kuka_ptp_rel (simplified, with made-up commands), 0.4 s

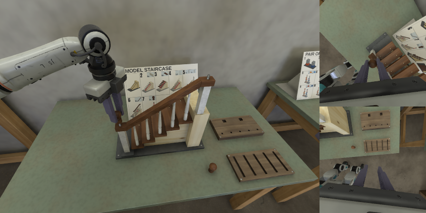R joints 117 74 -98 109 -77 105 36, 389 -380 1078, 0 0 -100, 1 -100 0, 38. L joints 83 40 -74 95 -94 101 127, 489 200 983, 0 0 -100, 96 -29 0, 29. Torso joints 385. Base. Head 6 43. Camera 152 9 1360, 73 8 -68, 11 -99 0

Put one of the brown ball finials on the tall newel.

L: PTP_REL {A1 -0.26, A2 -0.03, A3 -0.05, A4 -0.13, A5 -0.25, A6 -0.21, A7 -0.13}
L: GRIP(0.0)
